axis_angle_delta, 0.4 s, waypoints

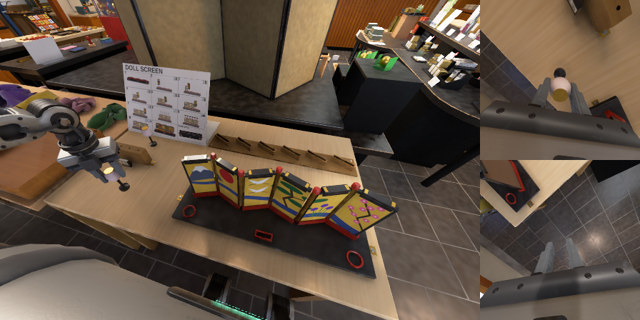R 390 -430 262, 0 0 -100, 91 -42 0, 24. L 290 474 109, 0 1 -100, 67 -74 0, 37. Base. Head 16 48. Camera 116 22 504, 64 18 -74, 28 -96 0

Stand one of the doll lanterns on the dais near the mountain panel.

right position: 0.0 0.0 0.0; gripper: 2.5
left position: -0.4 -14.6 3.9; rotation: -0.03 0.00 -1.00 9.7; gripper: 3.4
base: 0.0 0.0 0.0
